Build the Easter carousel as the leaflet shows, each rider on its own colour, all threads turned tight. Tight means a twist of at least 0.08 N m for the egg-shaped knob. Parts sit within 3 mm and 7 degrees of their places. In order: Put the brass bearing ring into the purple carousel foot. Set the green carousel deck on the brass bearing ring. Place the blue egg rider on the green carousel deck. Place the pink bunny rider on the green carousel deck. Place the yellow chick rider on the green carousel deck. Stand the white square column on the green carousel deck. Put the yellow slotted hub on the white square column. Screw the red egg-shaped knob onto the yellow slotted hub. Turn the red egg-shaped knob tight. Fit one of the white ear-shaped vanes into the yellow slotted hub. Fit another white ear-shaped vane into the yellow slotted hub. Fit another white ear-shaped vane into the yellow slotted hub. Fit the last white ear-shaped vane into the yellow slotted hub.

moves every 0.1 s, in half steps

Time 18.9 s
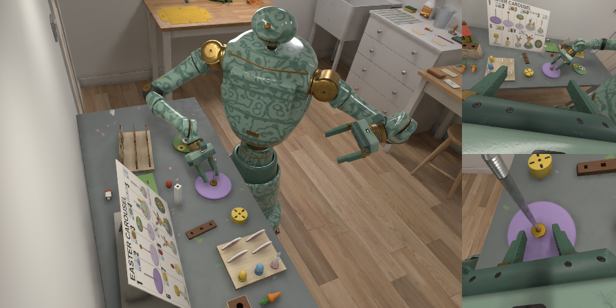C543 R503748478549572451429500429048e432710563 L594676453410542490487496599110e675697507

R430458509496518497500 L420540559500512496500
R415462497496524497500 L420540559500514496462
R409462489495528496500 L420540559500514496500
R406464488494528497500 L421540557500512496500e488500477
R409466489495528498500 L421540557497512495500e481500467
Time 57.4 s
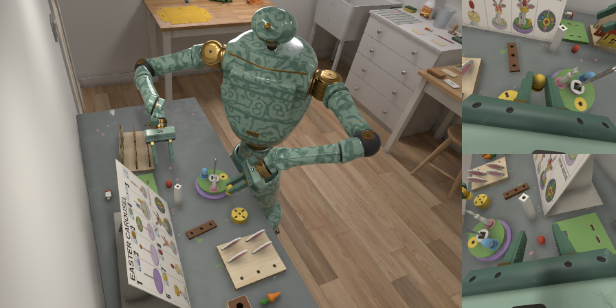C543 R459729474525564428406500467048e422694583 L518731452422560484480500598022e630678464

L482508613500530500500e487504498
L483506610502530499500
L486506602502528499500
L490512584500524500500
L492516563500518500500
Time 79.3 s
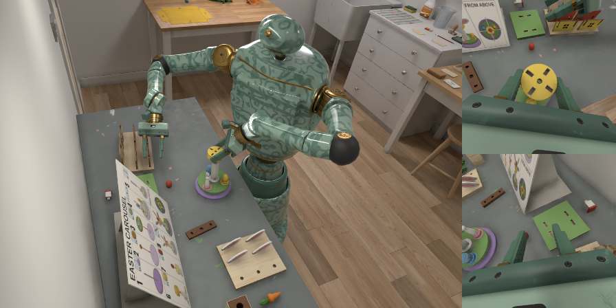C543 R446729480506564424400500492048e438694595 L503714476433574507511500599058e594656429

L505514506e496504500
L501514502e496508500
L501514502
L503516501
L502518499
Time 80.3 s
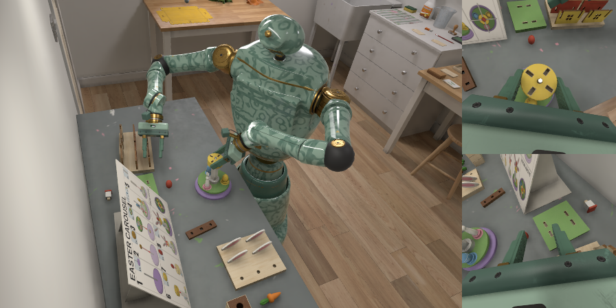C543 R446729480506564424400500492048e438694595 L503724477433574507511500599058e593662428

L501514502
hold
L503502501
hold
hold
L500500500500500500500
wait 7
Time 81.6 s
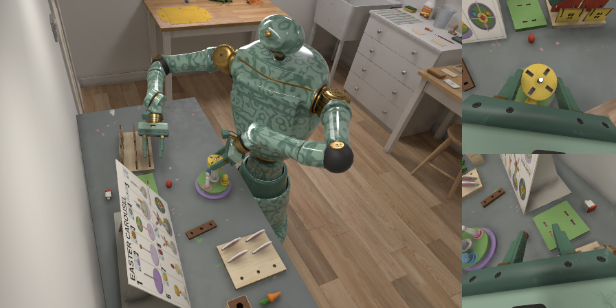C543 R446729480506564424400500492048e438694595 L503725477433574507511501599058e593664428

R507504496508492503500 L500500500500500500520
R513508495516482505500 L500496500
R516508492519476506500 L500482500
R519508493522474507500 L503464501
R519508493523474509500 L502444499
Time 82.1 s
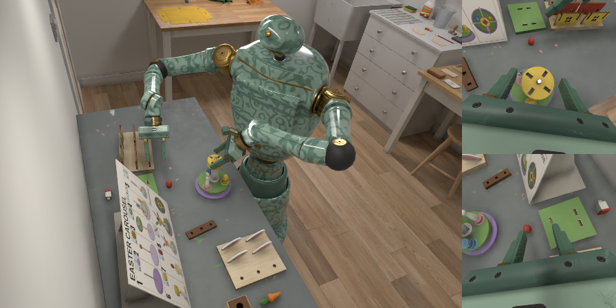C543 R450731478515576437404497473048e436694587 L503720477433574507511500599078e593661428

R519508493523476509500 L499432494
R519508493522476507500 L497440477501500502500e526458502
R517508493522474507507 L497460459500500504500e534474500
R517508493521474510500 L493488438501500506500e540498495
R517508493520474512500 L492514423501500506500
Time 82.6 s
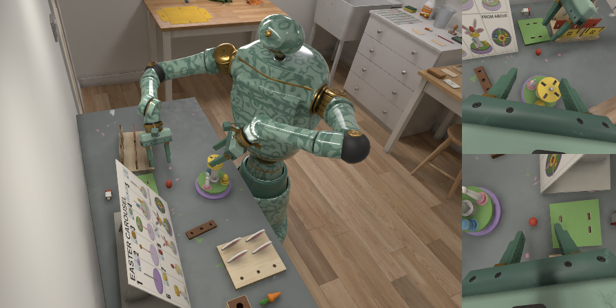C543 R455734476521589459414497450055e435692572 L502710465431572507511500599078e601653429

R516508492521476514500 L492534416502500508500
R514508493521476514500 L491544414502498508500
R514508493518474513500 L493552418500498509500
R514506493518474513500 L494552424500500509500
R512506494517476516500 L495548435501500506500e508524498
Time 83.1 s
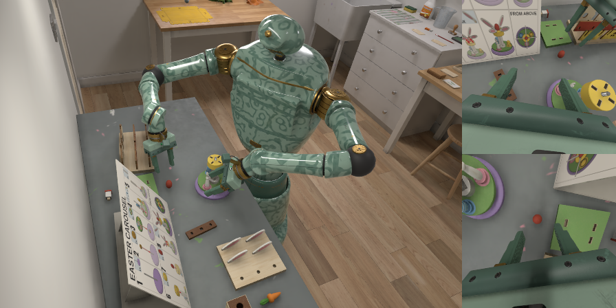C543 R459736474516597481429497430055e436687558 L500723443426566508511500599078e608664427

R511506492515476517500 L496542444500498504500e497518499
R511506492515474517500 L498530461500498504500e497514499
R512508494517474516500 L499518476
R512516494515478517500 L500508487
R510526493512480514500 L501502497498500501500
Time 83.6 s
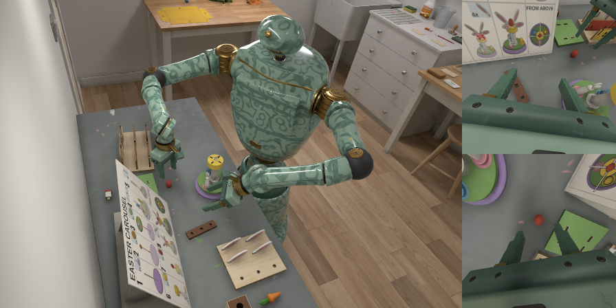C543 R462740472502600498448499415055e439682544 L499729435424564508510500599078e608667426

R505530497506488508500 L501498502
R503526501504496503500
R501514502
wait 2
R501500502
hold
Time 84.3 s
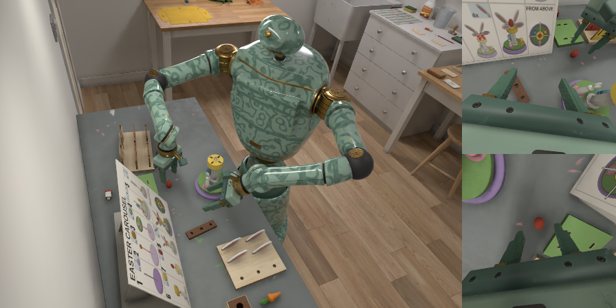C543 R462745472500600500451500413055e441683541 L499729435424564508510500599078e608667426

L499500503
hold
L501498502
hold
L501498502
hold
R501508502
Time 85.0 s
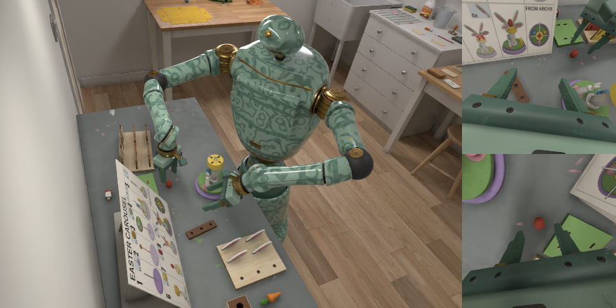C543 R462745472500600500451500413055e441683541 L499729435424564508510500599078e608667426

R499526503
R497540504
R499546503498500501500
R501542502
R501530502
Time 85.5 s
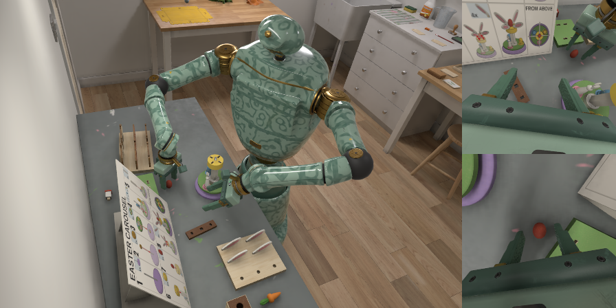C543 R462755472500600500451500413055e442689541 L499729435424564508510500599078e608667426

R500516500
hold
hold
R501498502500500500460
R501500502500500500460
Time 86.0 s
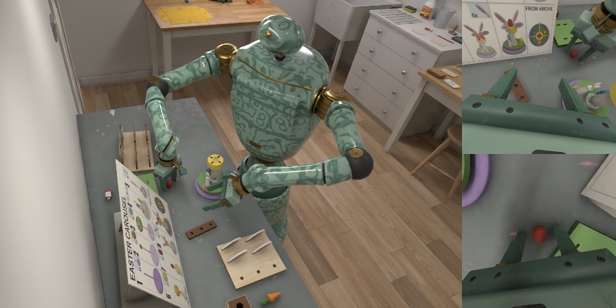C543 R462757472500600500451500413037e442690541 L499729435424564508510500599078e608667426

R500500500500500500477
hold
hold
hold
R501480502
R503460501
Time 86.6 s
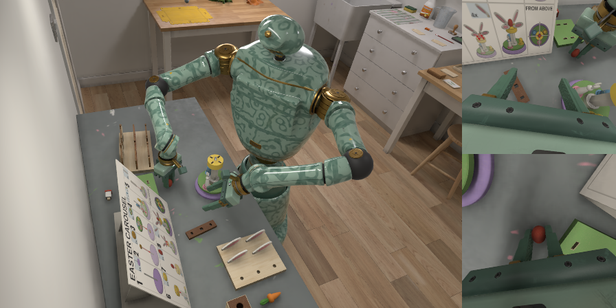C543 R462755472500600500451500413023e442689541 L499729435424564508510500599078e608667426

R509440500500496500500
R519428501500492500500
R539422505500486500500
R555424505502480499500
R564424505502476499500
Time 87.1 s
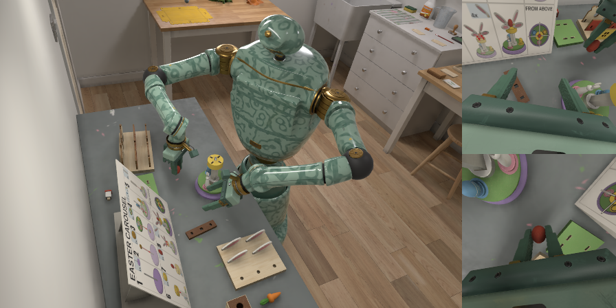C543 R472735473500600500463499407023e441678540 L499729435424564508510500599078e608667426

R566424506500476500500
R569426507500476500500
R573430507502474499500e517466468
R578434507502474499500
R578440507500476500500
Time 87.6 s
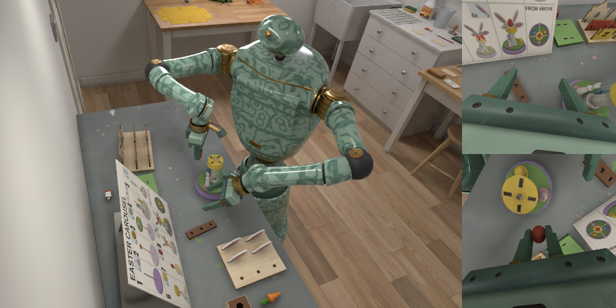C543 R492715475499600499486499401023e445667532 L499729435424564508510500599078e608667426

R571448506500478500500
R564456505499480498500
R550472505501486497500
R536490504502490499500
R522506502500494500500
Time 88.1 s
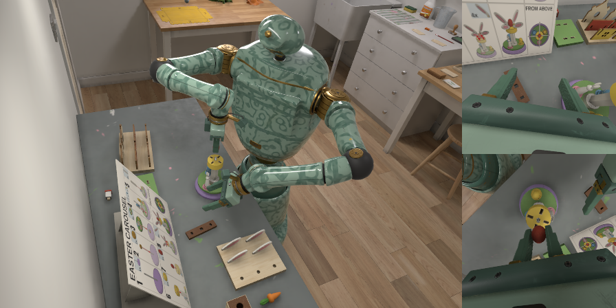C543 R506708476500600500501500400023e451661524 L499729435424564508510500599078e608667426

R508518503
R503514501
hold
hold
hold
R496514502
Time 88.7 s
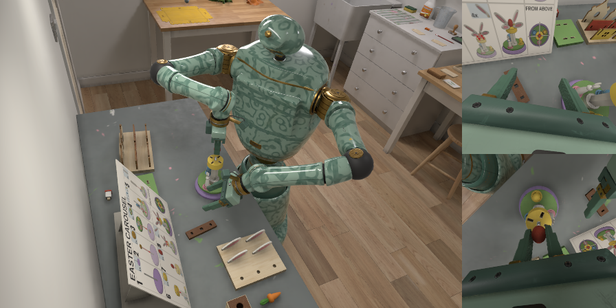C543 R506710476500600500501500400023e451663524 L499729435424564508510500599078e608667426

R496526502
R496526502
R498518501
R501514502
R501512502
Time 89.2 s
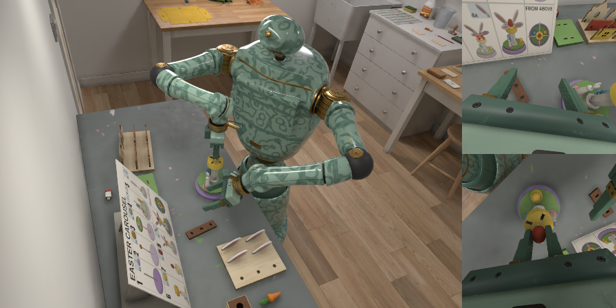C543 R506716477500600500501500400023e451666524 L499729435424564508510500599078e608667426

R501512502
R500512500
hold
hold
hold
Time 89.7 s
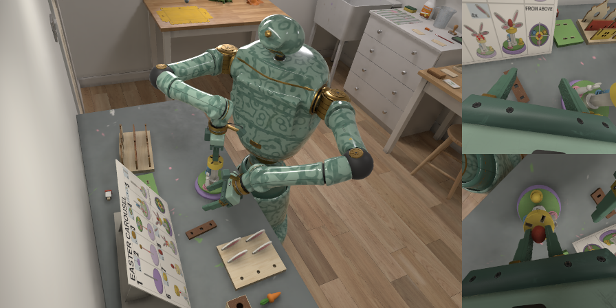C543 R506718477500600500501500400023e451668524 L499729435424564508510500599078e608667426

R501502502500524500500
R501504502500566500500
R501504502500596500500
R500504500500608500500
R500504500500608500500
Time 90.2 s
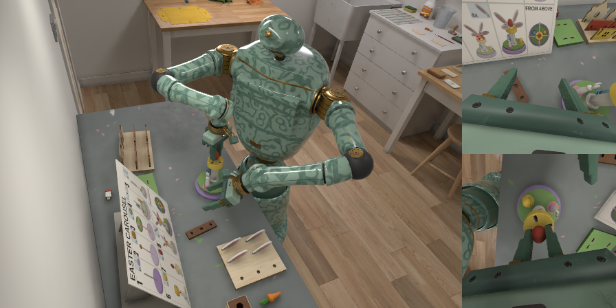C543 R506718477500600500433500426023e451672524 L499729435424564508510500599078e608667426

R500504500500606500500
R500504500500608500500
R500504500500608500500
R500504500500608500500
R500504500500608500500
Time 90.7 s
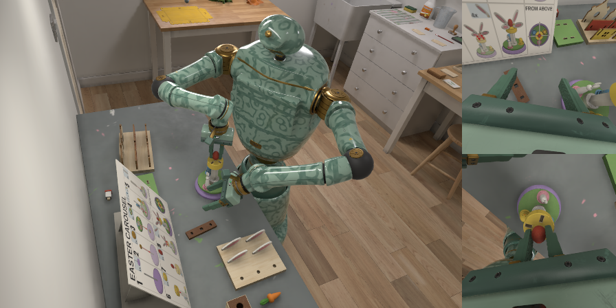C543 R506719477500600500402500518023e452679524 L499729435424564508510500599078e608667426

R500504500500608500500
R498504501501608502500
R498504501501608502500
R498504501500608500500
R498504501500608500500
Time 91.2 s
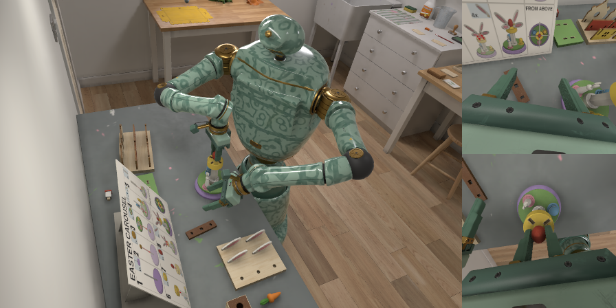C543 R506719477500600499464501593023e454686523 L499729435424564508510500599078e608667426

R498506501500608500500
R498504501500608500500
R499504503500608500500
R499504503500608500500
R501504502502610499500
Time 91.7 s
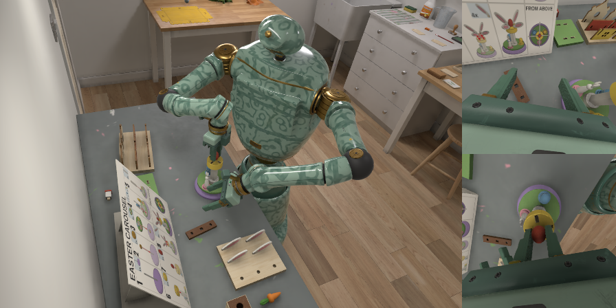C543 R506719476500600499561501579023e456692523 L499729435424564508510500599078e608667426

R501504502502584499500
R502504504500540500500
hold
hold
R501500502500500500511
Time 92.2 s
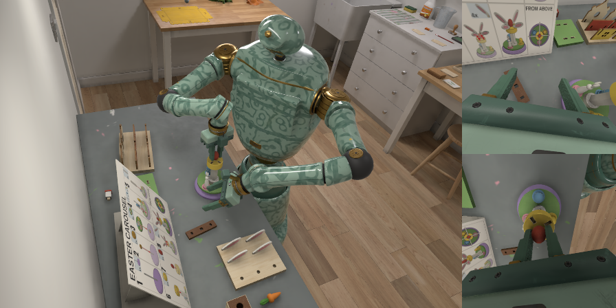C543 R505719476500600499581501559026e456692523 L499729435424564508510500599078e608667426

R502498504503492501500
R501498502503456501500e485464501
R500498500500416500500e475432504
R501498502500400500500e476422506
R501498502500398500500
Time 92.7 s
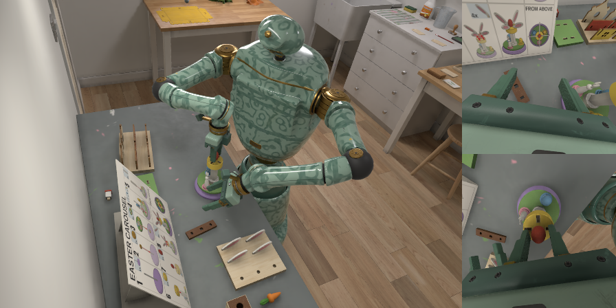C543 R506719477499600500530501595034e452680523 L499729435424564508510500599078e608667426

R500498500500398500500
R500498500500398500500
R501498502500398500500
R501498502500396500500
R500498500500398500500
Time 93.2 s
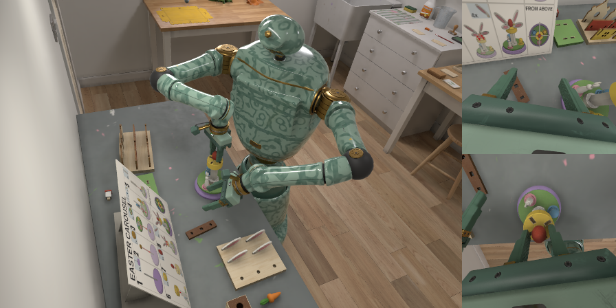C543 R506719477499600499437500577034e451670524 L499729435424564508510500599078e608667426

R500498500500398500500
R501500502500398500500
R501500502500396500500
R500498500500396500500
R500498500498398501500
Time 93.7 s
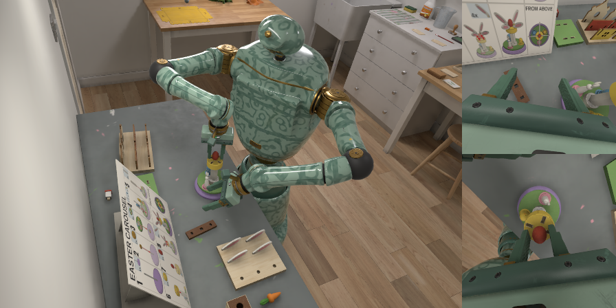C543 R506719476500600498401499489034e451663525 L499729435424564508510500599078e608667426

R501498502498398501500
R501498502501398502500
R500498500501398502500
R500500500500396500500
R501500502500396500500
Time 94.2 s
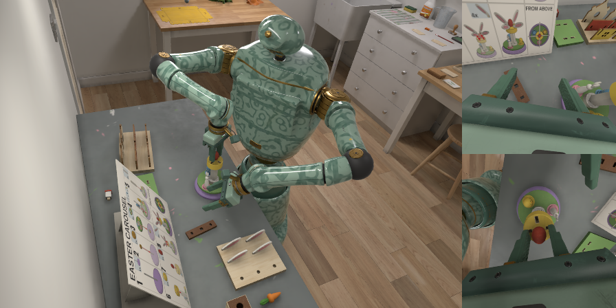C543 R506719476500600498455498411034e451656525 L499729435424564508510500599078e608667426

R501498502500398500500
R501498502500398500500
R501500502500398500500
R500500500498398501500e501492502
R500498500499398503500
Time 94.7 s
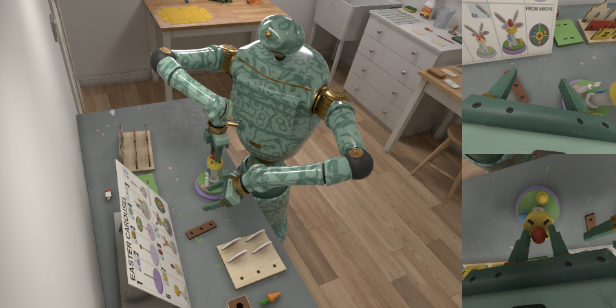C543 R506719476501600498549498413034e452652526 L499729435424564508510500599078e608667427

R501498502501396502500
R501498502500404500500
R501500502500442500500
R501500502501480502500
hold
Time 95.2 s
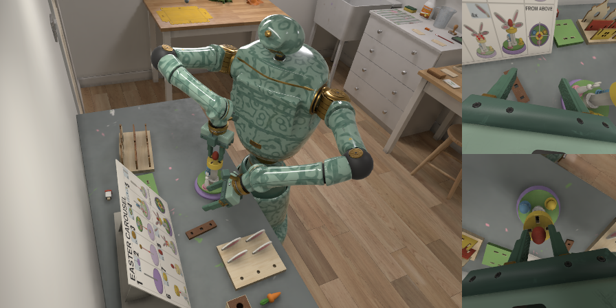C543 R506719477500600499588499453034e453649525 L499729435424564508510500599078e608667427

R500498500500500500480
hold
hold
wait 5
R502496499
hold
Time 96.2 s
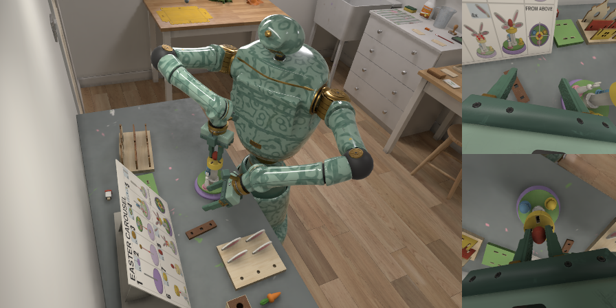C543 R506719477501600499588499453023e453649525 L499729435424564508510500599078e608667427

hold
hold
R501498502500508500500
R501500502500544500500
R500502500500584500500
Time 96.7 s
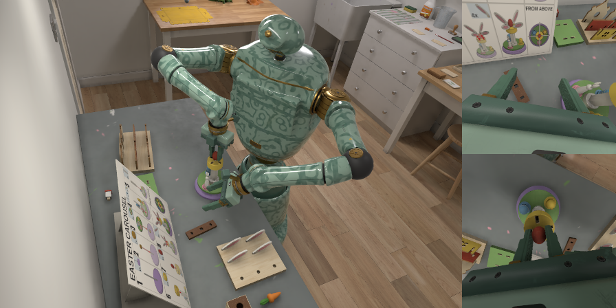C543 R506719477501600499580499440023e453650525 L499729435424564508510500599078e608667427

R500504500500600500500
R500508500502602499500
R500508500502604499500
R500506500502604499500
R500506500502604499500
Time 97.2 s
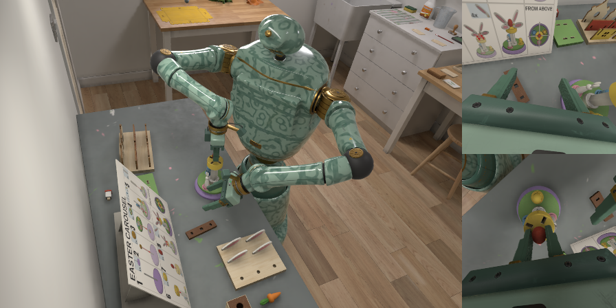C543 R506719476500600499495499400023e452654525 L499729435424564508510500599078e608667427

R501506502502604499500
R501506502502602499500
R501506502502604499500
R501506502502604499500
R501506502502604499500
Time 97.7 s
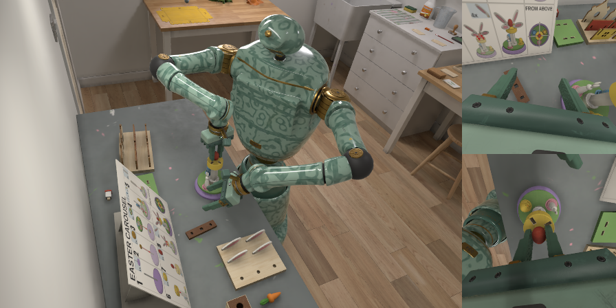C543 R506719476500600499413499450023e451658525 L499729435424564508510500599078e608667427

R501504502502604499500
R501504502501604497500
R502506504501602497500
R502506504502604499500
R502506504502604499500
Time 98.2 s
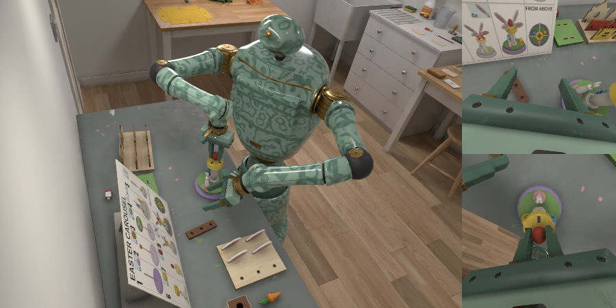C543 R505719476500600499411500546023e450664524 L499729435424564508510500599078e608667427

R504504503501604497500
R504506503501602497500
R504506503502602499500
R503504501502602499500
R503504501502604499500
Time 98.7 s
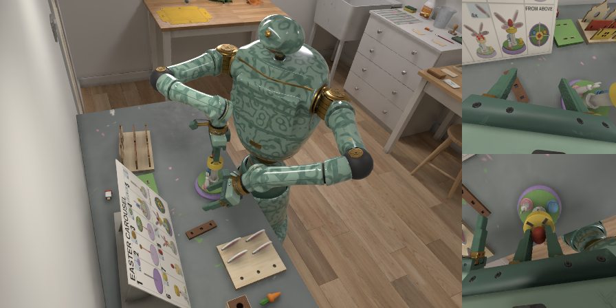C543 R506719476500600499490501599023e451671524 L499729435424564508510500599078e608667427

R501506502502604499500
R501506502502604499500
R501506502502604499500
R501506502502604499500
R500506500502602499500
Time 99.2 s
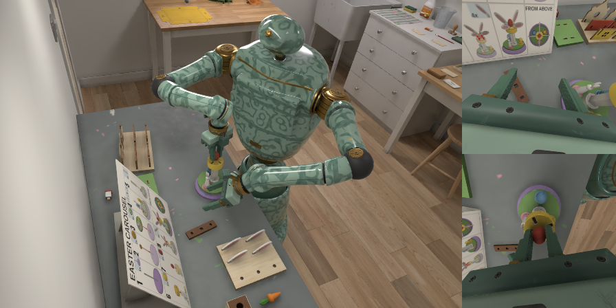C543 R506719477500600499578500562023e452679524 L499729435424564508510500599078e608667427

R500504500502596499500
R500504500500560500500
hold
hold
R500504500500500500500
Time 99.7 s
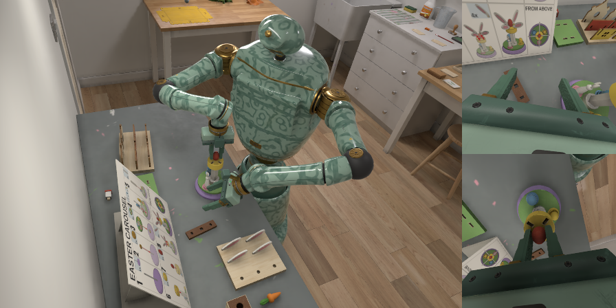C543 R506719477500600499598500521023e453683523 L499729435424564508510500599078e608667427

hold
hold
R500500500500500500511
R500500500500492500500
R500500500499452498500
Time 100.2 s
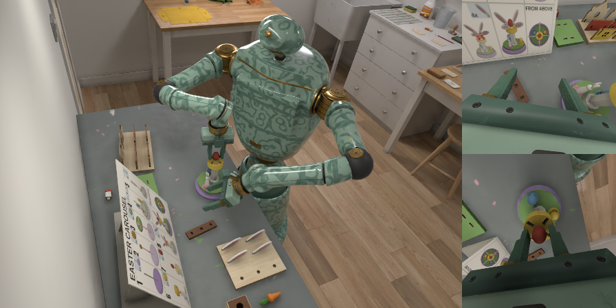C543 R506719476500600499597500522034e453683523 L499729435424564508510500599078e608667427

R501498502500412500500
R501498502500396500500e494474501
R500498500500392500500
R500498500500392500500
R501498502500392500500
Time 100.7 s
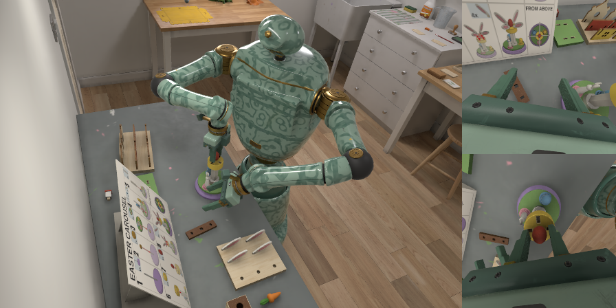C543 R506719476501600500538500592034e451675524 L499729435424564508510500599078e608667426

R501500502498392501500
R501500502498392501500
R499498503500394500500
R498498501500392500500
R500498500500392500500
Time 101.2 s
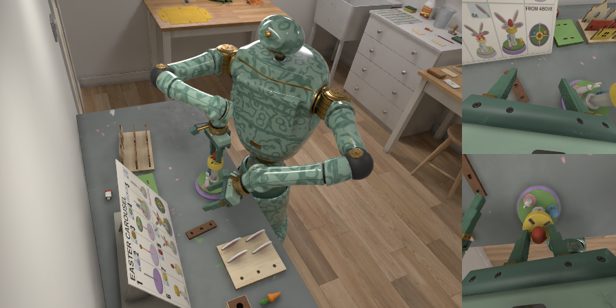C543 R506719477500600500440500580034e451666524 L499729435424564508510500599078e608667426

R500498500500394500500
R500500500500392500500
R501500502500394500500
R501498502500392500500e501484502
R502498499500392500500
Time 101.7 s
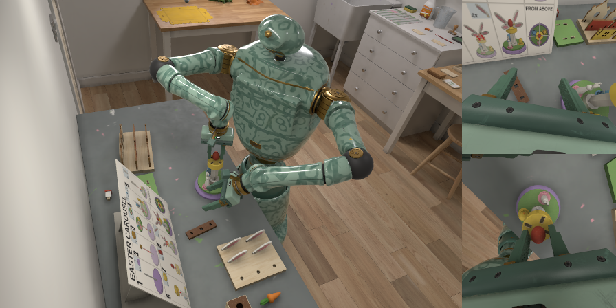C543 R506719477499600500401499489034e451660524 L499729435424564508510500599078e608667426

R500498500500394500500
R501498502499392498500
R501498502499392498500
R500500500498392501500
R500500500498392501500
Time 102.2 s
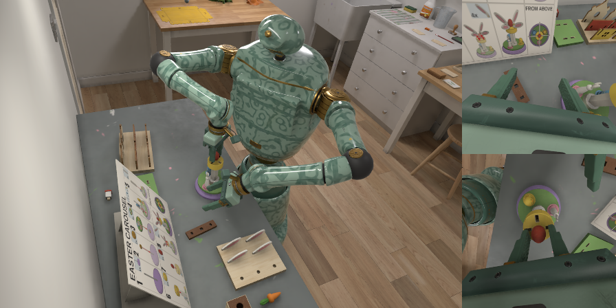C543 R506719476500600499459499409034e452654525 L499729435424564508510500599078e608667426

R501500502500392500500
R501498502500394500500
R501498502500392500500
R502498499500392500500
R502500499500392500500
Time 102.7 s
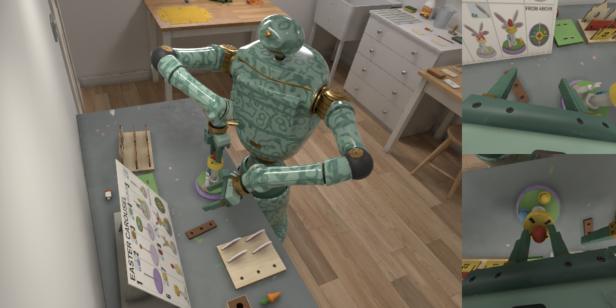C543 R506719476501600499558499418034e453650525 L499729435424564508510500599078e608667426

R501498502498392501500
R501498502498400501500
R501500502500438500500
R500498500500480500500
hold
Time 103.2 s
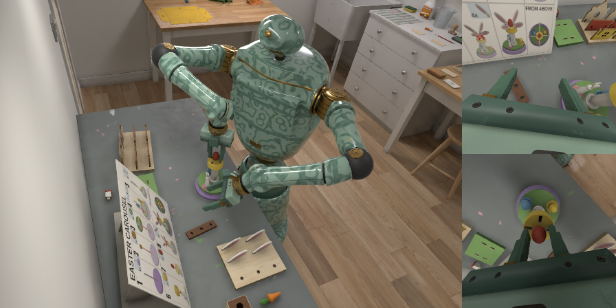C543 R506719476501600499597499474034e454647526 L499729435424564508510500599078e608667426

R501498502500500500480
R501500502
hold
hold
hold
hold
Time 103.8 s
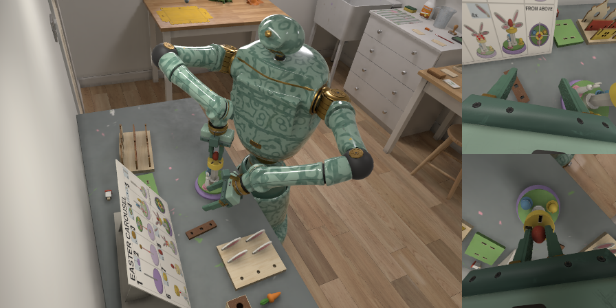C543 R506719476501600499597499474023e454647526 L499729435424564508510500599078e608667426

R500502500500524500500
R500504500500566500500
R500504500502594499500
R500504500502602499500
R500506500502604499500
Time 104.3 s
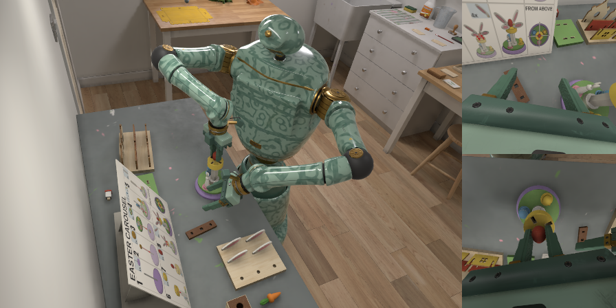C543 R506719476501600499556499417023e453649525 L499729435424564508510500599078e608667427

R500506500502602499500
R500506500502602499500
R500504500502604499500
R500506500502604499500
R500504500502602499500
